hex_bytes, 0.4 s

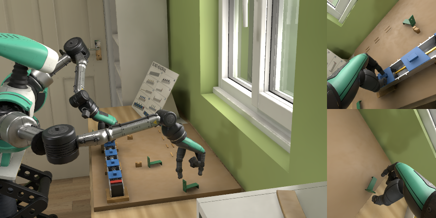R 68 605 1213, -4 98 -20, 88 13 46, 41, tips 16 8 125, 15 86 125, 6 44 74, -10 41 66, -21 39 60. L -250 611 1557, -1 99 12, -98 1 -22, 1, tips 15 -34 123, 16 -56 124, 7 -45 63, -10 -43 56, -22 -42 51. Base. Camera 686, -1 30 96, 100 4 0

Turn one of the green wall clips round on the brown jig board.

80080080080080080090F8008008008008008008008008008008008008008008007FA7FF7A8800800800FFF800800800800800800800800800800800800800800800800800800
